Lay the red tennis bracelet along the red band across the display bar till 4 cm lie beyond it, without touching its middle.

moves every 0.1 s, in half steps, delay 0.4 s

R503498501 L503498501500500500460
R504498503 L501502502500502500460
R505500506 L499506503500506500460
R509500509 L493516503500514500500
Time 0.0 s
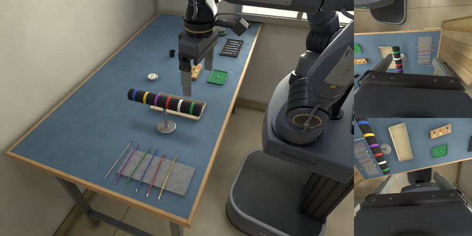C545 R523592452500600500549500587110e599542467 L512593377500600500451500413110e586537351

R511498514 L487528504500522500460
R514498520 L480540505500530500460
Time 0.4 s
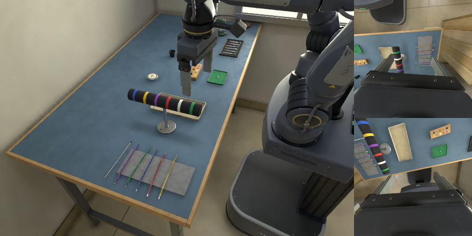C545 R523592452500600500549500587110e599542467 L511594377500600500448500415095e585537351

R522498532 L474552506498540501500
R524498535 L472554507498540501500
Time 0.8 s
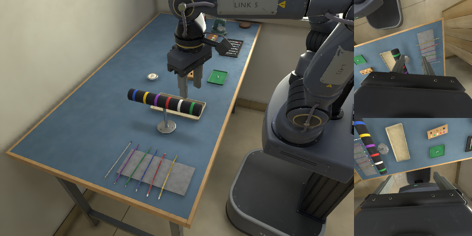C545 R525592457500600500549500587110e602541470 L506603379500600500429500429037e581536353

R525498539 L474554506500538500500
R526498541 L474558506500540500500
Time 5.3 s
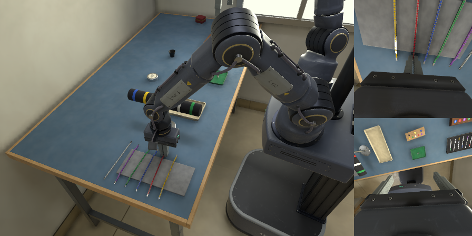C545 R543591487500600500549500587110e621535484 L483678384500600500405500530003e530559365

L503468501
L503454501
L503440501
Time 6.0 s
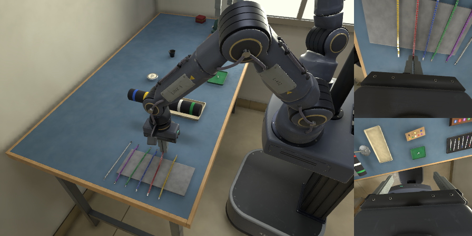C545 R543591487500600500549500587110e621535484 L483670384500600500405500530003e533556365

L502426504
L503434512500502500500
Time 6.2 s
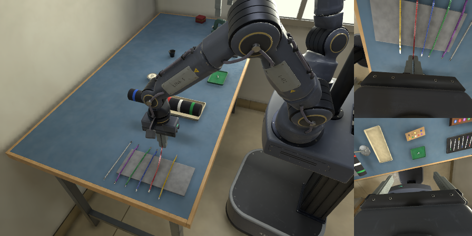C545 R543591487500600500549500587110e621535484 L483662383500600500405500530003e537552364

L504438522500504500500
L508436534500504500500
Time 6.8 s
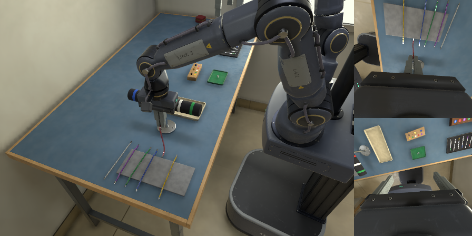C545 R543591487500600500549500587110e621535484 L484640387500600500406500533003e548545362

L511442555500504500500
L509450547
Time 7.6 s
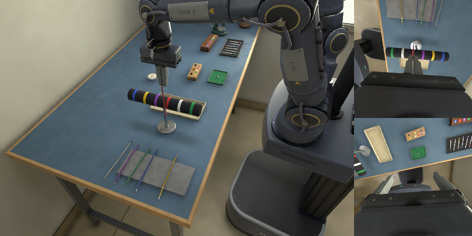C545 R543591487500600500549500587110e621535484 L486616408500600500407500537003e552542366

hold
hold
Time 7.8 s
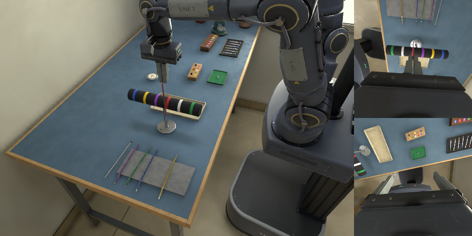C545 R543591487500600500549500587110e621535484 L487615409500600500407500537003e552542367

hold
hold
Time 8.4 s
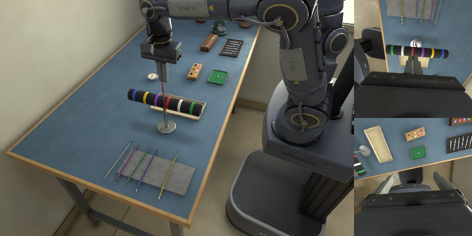C545 R543591487500600500549500587110e621535484 L487615409500600500407500537003e552542367

L524516555489500505500
L527524560487500504500
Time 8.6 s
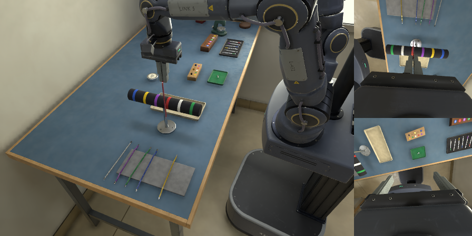C545 R543591487500600500549500587110e621535484 L487615410500600500407500537003e552542367

L525536557483500506500
L521548548478500510500
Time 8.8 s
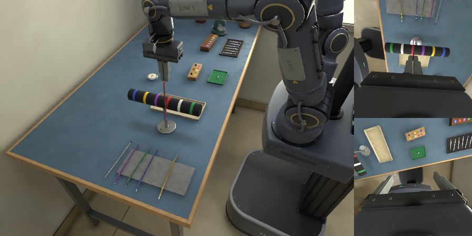C545 R543591487500600500549500587110e621535484 L488616414499600498407500537003e551542368

L517558536477500511500
L511560523476500509500
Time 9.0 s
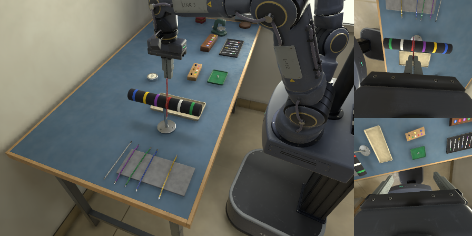C545 R543591487500600500549500587110e621535484 L491618420497600494407500537003e550542371

L508562512476500509500
L504562505476500509500
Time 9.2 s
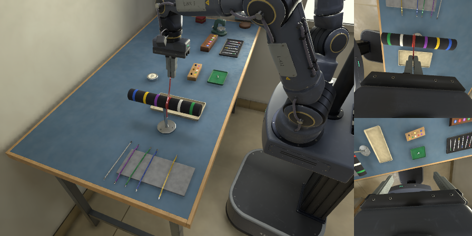C545 R543591487500600500549500587110e621535484 L493623426495599487407500537003e548543376

L500558496478500510500
L497552490478500510500
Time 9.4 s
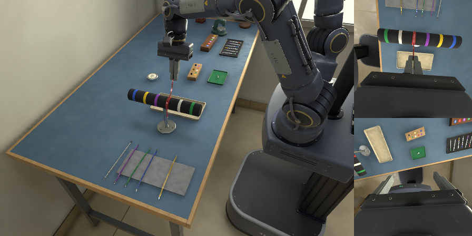C545 R543591487500600500549500587110e621535484 L494629429491597478407500537003e545544382

L498546486478500510500
L497542484479500508500
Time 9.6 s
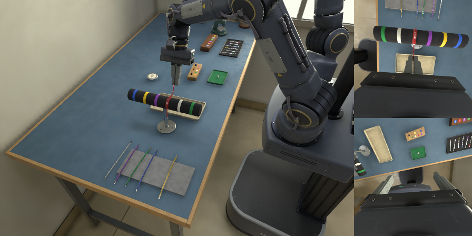C545 R543591487500600500549500587110e621535484 L495636430488594469407500537003e543546388

L494534483483500506500
L495526485489500505500
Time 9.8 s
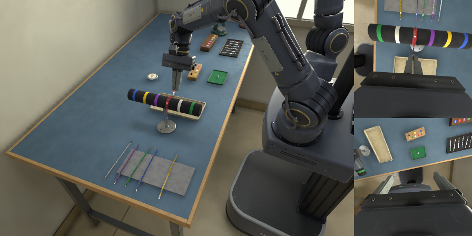C545 R543591487500600500549500587110e621535484 L494642430485591462407500537003e541549394

L498518487493500503500
L501510493495502503500
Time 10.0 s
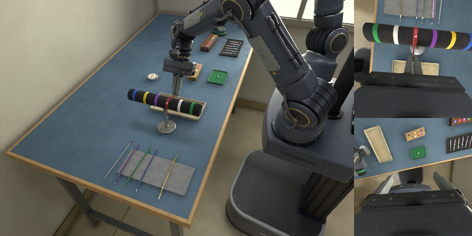C545 R543591487500600500549500587110e621535484 L494647428481587454407500537003e540551399

L501504497
hold
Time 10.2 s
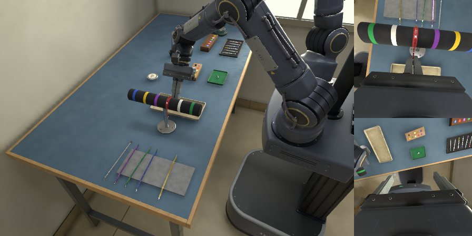C545 R543591487500600500549500587110e621535484 L493651426480584450407500537003e538553402

hold
hold
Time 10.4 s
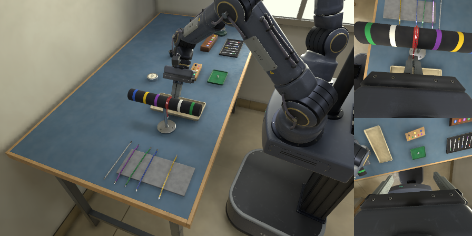C545 R543591487500600500549500587110e621535484 L493653425479583448407500537003e537555404

hold
L502498499500500500517
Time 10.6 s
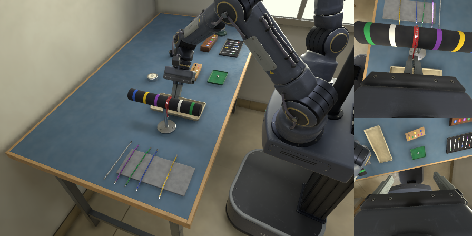C545 R543591487500600500549500587110e621535484 L493653425478582447407500538003e537555405

hold
hold
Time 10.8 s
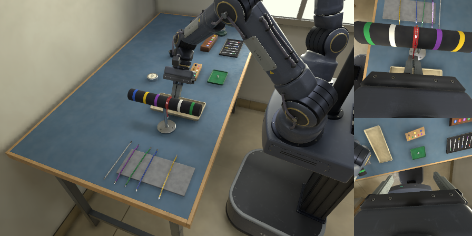C545 R543591487500600500549500587110e621535484 L493653425478582447407500538003e537555405

hold
L502498499500500500540
L504492505
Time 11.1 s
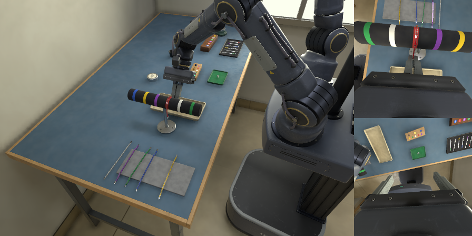C545 R543591487500600500549500587110e621535484 L493653425478582447407500538003e537555405

L505486511
L510474520502500499500
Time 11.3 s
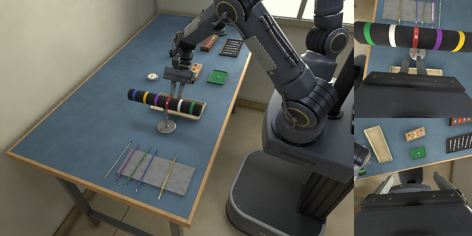C545 R543591487500600500549500587110e621535484 L493653425478582447407500538020e537555405

L514460529507498497500
L516442534515500495500
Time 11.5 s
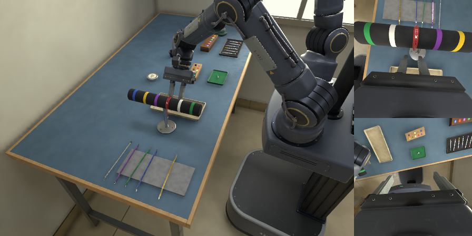C545 R543591487500600500549500587110e621535484 L493653425478582447407500538034e537555405

L518430538521500492500
L516428534524500491500
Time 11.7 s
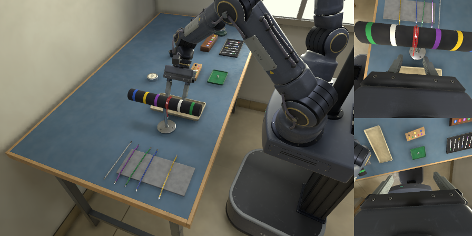C545 R543591487500600500549500587110e621535484 L493652426478582447407500538060e538555405

L511432528528500489500
L509444518524500491500
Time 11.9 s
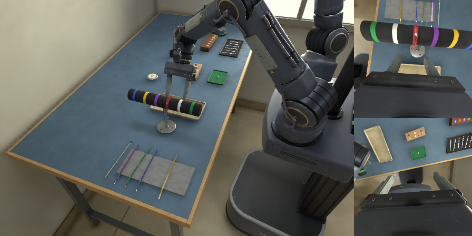C545 R543591487500600500549500587110e621535484 L494648429480583449407500537060e539553404

L506458513521500492500
L506472508513500494500
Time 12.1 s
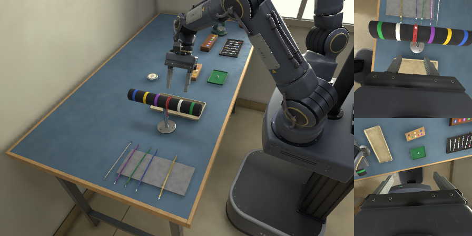C545 R543591487500600500549500587110e621535484 L496641433482588455407500537060e541550401

L504484505507500497500
L504492503
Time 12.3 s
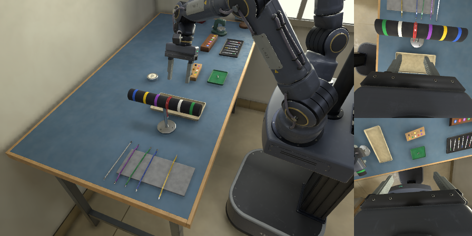C545 R543591487500600500549500587110e621535484 L497633437485592464407500538060e543548396

L502496499502500499500
L502498499
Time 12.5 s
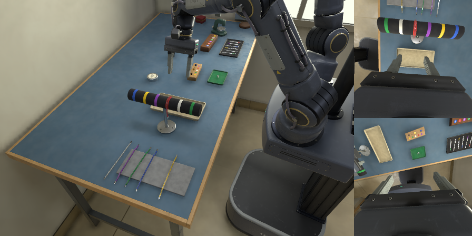C545 R543591487500600500549500587110e621535484 L498629438488595472407499537060e544546392

hold
hold
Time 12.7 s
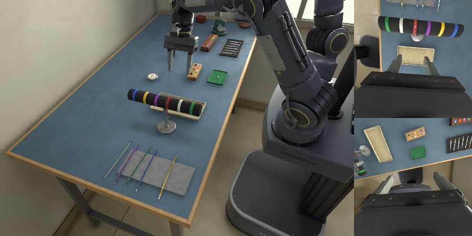C545 R543591487500600500549500587110e621535484 L498627439489596474407500538060e545546391

hold
L502500499
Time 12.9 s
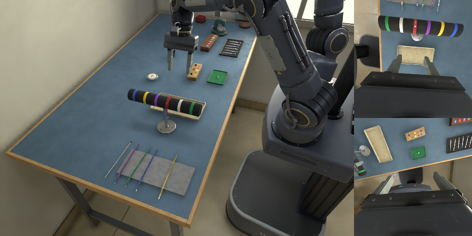C545 R543591487500600500549500587110e621535484 L498626439490596475407500538060e545546391

L501500497
hold
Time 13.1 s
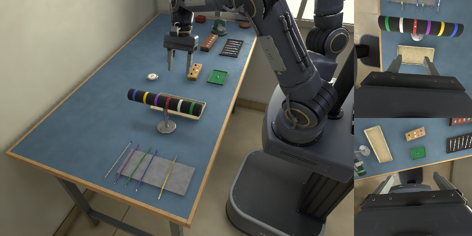C545 R543591487500600500549500587110e621535484 L498626439490596475407500538060e545546391

hold
hold
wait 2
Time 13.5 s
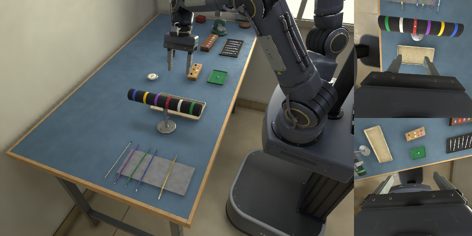C545 R543591487500600500549500587110e621535484 L498627439490596475407500538060e545546391

hold
hold
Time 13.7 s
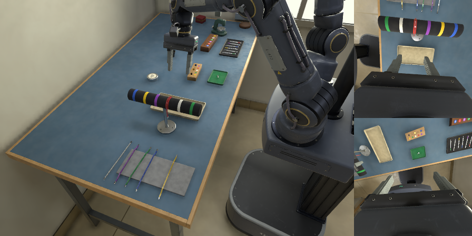C545 R543591487500600500549500587110e621535484 L498627439490596475407500538060e545546391

hold
hold
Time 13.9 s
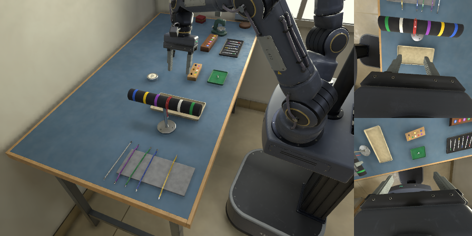C545 R543591487500600500549500587110e621535484 L498627439490596475407500538060e545546391

hold
hold
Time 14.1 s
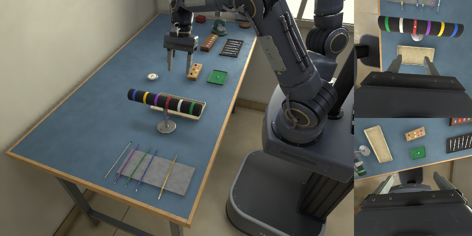C545 R543591487500600500549500587110e621535484 L498627439490596475407500538060e545546391

hold
hold
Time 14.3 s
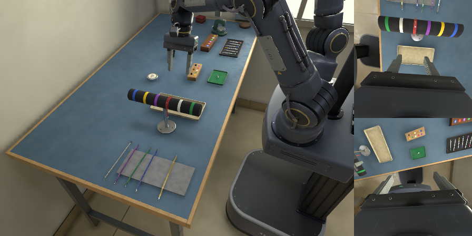C545 R543591487500600500549500587110e621535484 L498627439490596475407500538060e545546391

done
